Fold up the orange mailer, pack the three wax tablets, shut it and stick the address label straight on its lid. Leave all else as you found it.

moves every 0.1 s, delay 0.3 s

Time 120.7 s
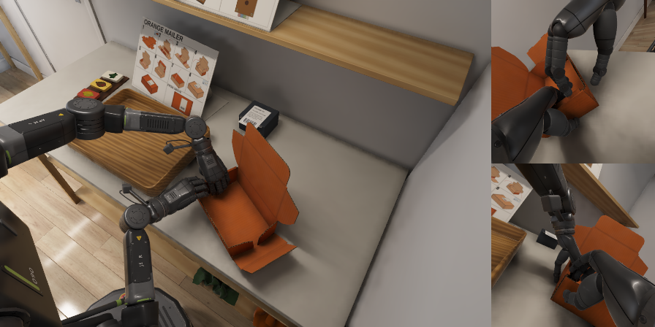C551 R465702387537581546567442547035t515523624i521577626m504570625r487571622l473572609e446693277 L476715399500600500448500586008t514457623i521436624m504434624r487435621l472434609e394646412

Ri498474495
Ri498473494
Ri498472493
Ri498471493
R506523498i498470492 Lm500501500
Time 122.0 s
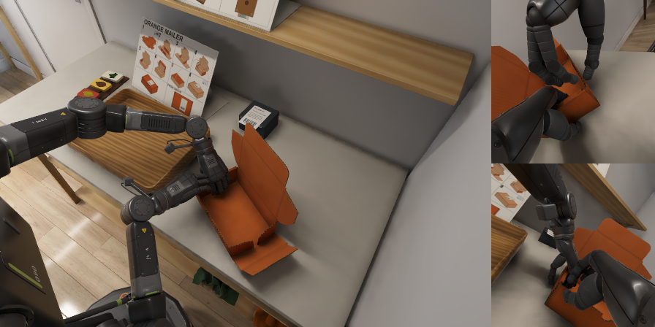C551 R467695387531586540566450556021t515523624i520548619m504571625r487571622l473573609e452691279 L477715400500600500449501586020t515470624i521436625m504434625r487433621l472431609e394646412

R540484464488482504500t500499500i501507501m500501500l500501500 L503461501500492500500t500503500i500496500m500497500r500496500l500496500
R540486463489482504500m501500500 L496453502500493500500t500501500i500501500m500500499r500499500l500499500
R539488463494479502500 L493457501499494499500t500503500i500500499m500499500r500498500l500498500
R539489463500476499500t500501500i500499500m500499500r500499500l500499500 L493468498497494498500t500499500i500503500m500501500r500501500l500501500e485486511
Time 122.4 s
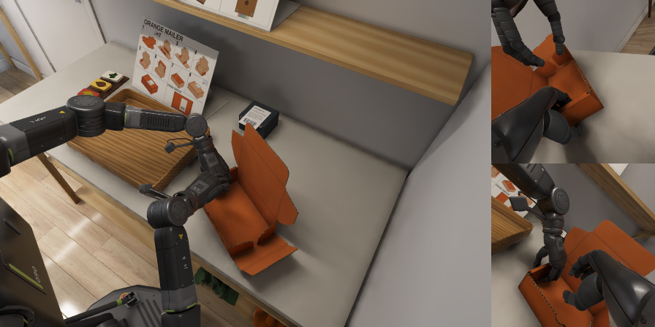C551 R482685374517594530549466580033t515522624i521569625m504572625r487572622l473574609e473681269 L478711399500600500445500583028t515474624i521431626m504431626r487432621l472430609e393644413

R539491461505473497500t501504500 L502482488495495496500m500501500e492494505
R539492460509473496500t500501500r500498500 L513492476493496494500t500498500i500501500m500502500l500502500
R539495461510474496500t500504500i500498500m500499500l500499500 L519499467492496494500t500497500i500501500r500503500l500503500
R539497463510474497500t500499500i500499500 L520500465492496494500t500499500i500501500m500501500
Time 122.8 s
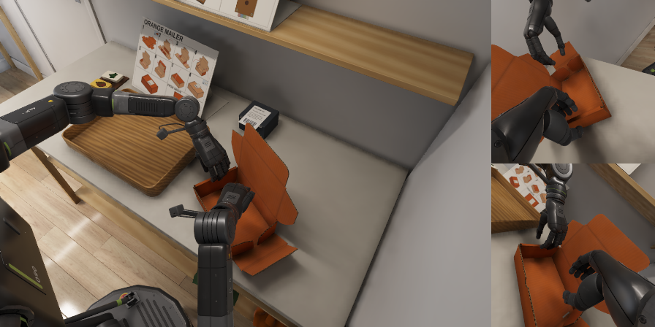C551 R498680359507597524523475594035t515522624i521572625m504572625r487572622l473574609e488669252 L476694400502600498437502578030t515476624i521431625m504430626r487430621l472428609e387637419

R527497474508481498500t500504500i500498500m500499500 L517508470494497494500t500498500i500503500m500502500r500505500l500504500
R510498489505491499500t500499500i500501500 L512520478496498496500t501488497i499507499m500504499r500505500l500505500
Ri500501500 L506534486t500497500i500503500m500504500r500502500l500503500
R498499501i500501500 L503544491t500496499i500502499m500502499r500502500l500502500e508522487
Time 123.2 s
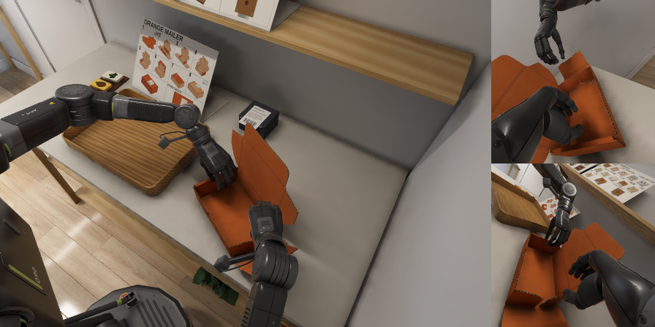C551 R515678343501593538485463592030t515525624i521570625m504571625r487570622l473573609e491660235 L484692388510599488433515573026t515473624i521433626m504432626r487433621l472431609e388640417

L501536495500500499500t501487496i500508498m500504499
L500516498t500501501i500501500m500502500
Lt500495499i500503500m500502500
Lt499508503i500496502m500500501
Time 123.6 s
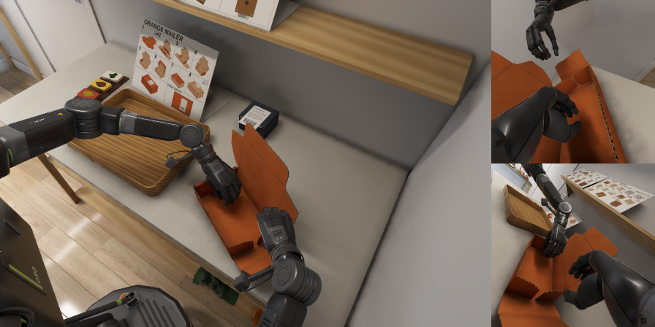C551 R518677341498591542477459588031t515524624i521570625m504570625r487570622l473573609e491660234 L488705380514598485432520571016t515467624i521437625m504436625r487437621l472435609e392648412

Li500498501
hold
L498499500t500502500
R497500501 L497499500
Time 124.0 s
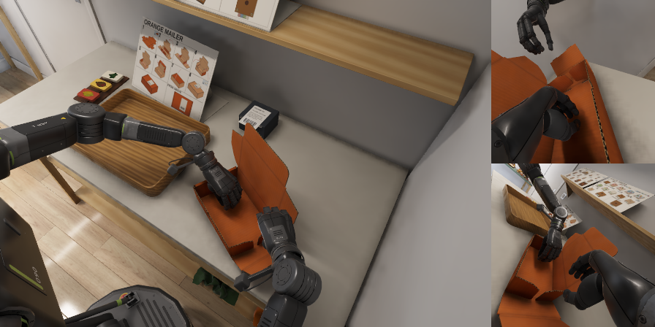C551 R518677341498591542477459588031t515524624i521570625m504570625r487570622l473573609e491660234 L488709380514598485433521571008t515463623i521440625m504439625r487438621l472436609e392650411

hold
R498499501 L498499500
hold
hold
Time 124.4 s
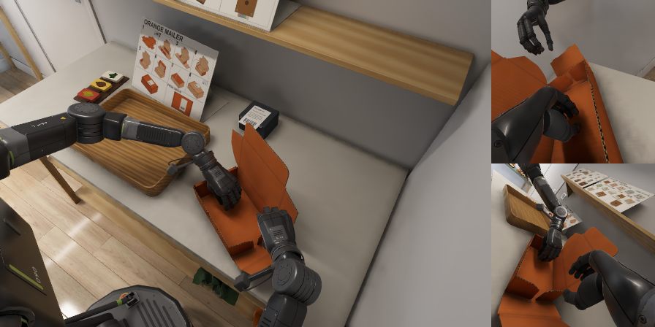C551 R517677341498591542478459588031t515524624i521570625m504570625r487570622l473573609e491660234 L488709380514598485433521571014t515468624i521439626m504438625r487438621l472436609e392650411

R498503488505505501500 L498499502
R498506475509511502500 L498500503500501500500
R502511459511513503500 L498506502
R507514450512512503500 L499512500
R511520447511512503500 L499517499
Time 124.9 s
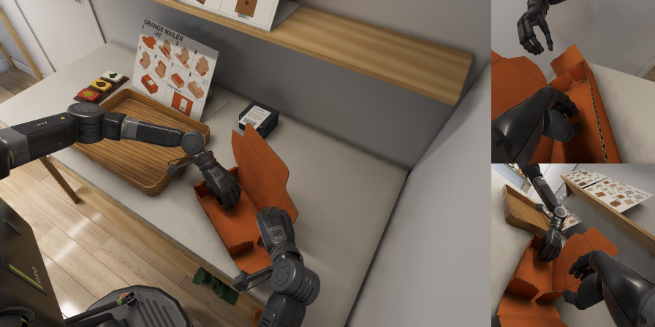C551 R517678340499590544480457588031t515524624i521570625m504570625r487570622l473573609e489661232 L488709380514598485433521571014t515468624i521439626m504438625r487438621l472436609e392650412

R511523452511512504500 L499516500
R507528466512511503500 L499511501
R502533482513509502500
R497536502513505501500 Lt499504502
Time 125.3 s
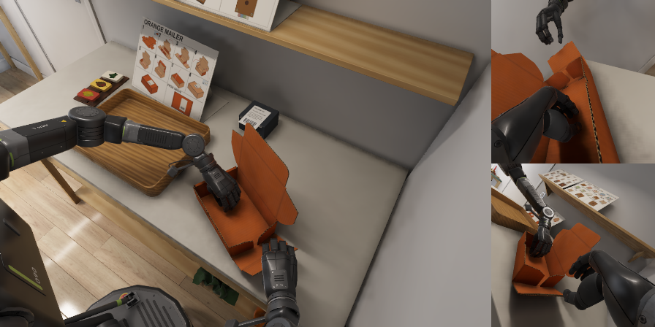C551 R520683321504582558498442582031t515524624i521570625m504570625r487570622l473573609e476663212 L488714381514598485433521572014t515467624i521439626m504438625r487438621l472436609e392653410

R492534518512501500500t500498500i500501500m500502500r500502500l500501500
R489514531508497499500 Lt499505502
R488494536503493499500t500497500i500503500m500503500r500503500l500503500 Lt498506502
R489483536499488499500t500497500
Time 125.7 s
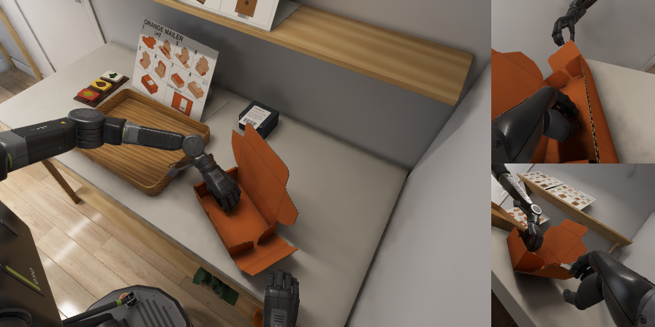C551 R521696313510570571509428569031t515524624i521570625m504570625r487570622l473573609e460677212 L487714381514598485433521571011t516465623i521439626m504438625r487438621l472436609e392653409

R489483533498485500500t500497500i500503500m500502500r500503500l500503500 Lt497507502
R489487532497483501500i500503500m500502500e531490522 Lt497508502
R487493533496482500500e530490527
R485497537496481499500i500502500 L498511499
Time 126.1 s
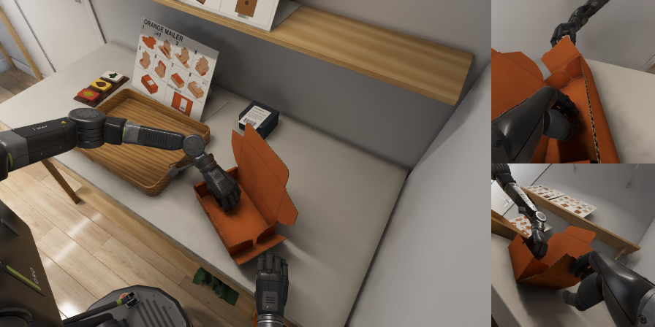C551 R516696326504565576502424564037t515521624i521572625m504573625r487573622l473575609e461683222 L488714381514598485433521571012t516465624i521439626m504438625r487438621l472436609e393653409

R484500538497483500500 Lt497508502
R490500526498489500500 Lt496509501
R497500510
R500500501
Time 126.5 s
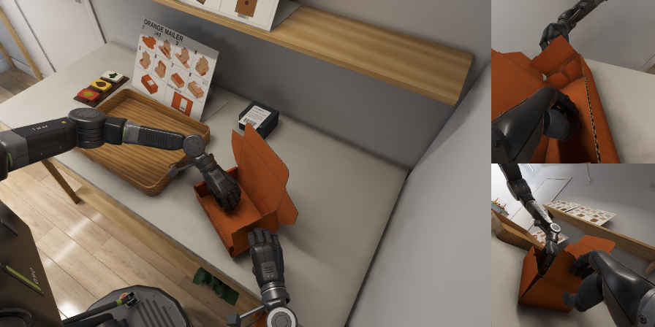C551 R510693340485568572485427566041t515519624i521575625m504575625r487575622l472577609e473680234 L488714381514598485433520571013t516466624i521439626m504438625r487438621l472436609e393653409

Lt496510502
Ri500501501 Lt496510502
Lt496510502
R501501502
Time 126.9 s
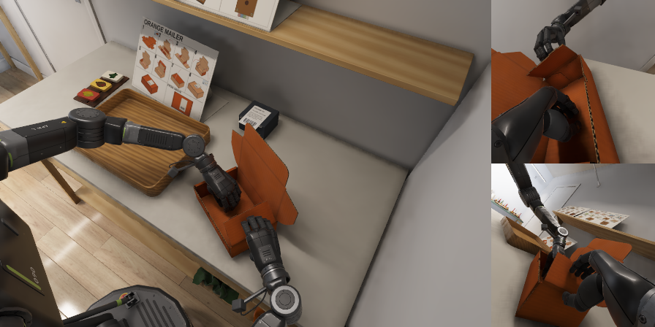C551 R507693346478569569478428566041t515519624i521575625m504575625r487575622l472577609e476679241 L488714381514598485433521571013t516466624i521439626m504438625r487438621l472436609e393653409

R502501502 Lt496511503
hold
hold
Lt496512502
